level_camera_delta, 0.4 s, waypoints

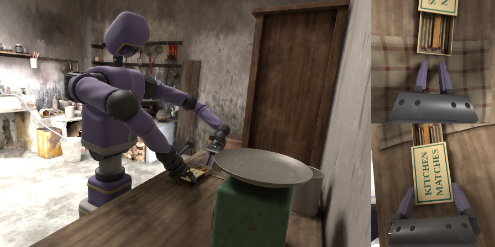R 24 367 797, 41 71 57, 81 0 -58, 66. L 130 370 950, -36 79 -50, -81 0 58, 20. Camera 396, 1 20 98, 100 -6 0

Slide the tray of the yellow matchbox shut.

R500501500500500500496 L487499479
